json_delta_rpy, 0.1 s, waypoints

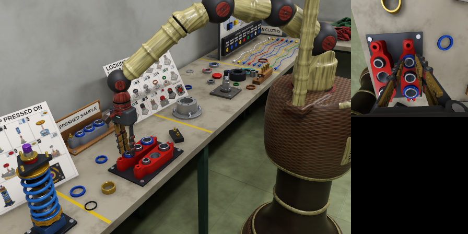R 357 695 73, 0 1 -100, 97 25 0, 31. Base. Camera -621 1229 799, 69 -54 -48, -64 -77 -5

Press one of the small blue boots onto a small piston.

{"arm": {"position": {"x": -0.2, "y": 0.3, "z": -3.5}, "rotation": {"roll": 0.2, "pitch": -0.3, "yaw": 0.1}, "grip": 0.26}, "base": {"forward": 0.0, "left": 0.1, "turn_left": 0.0}}
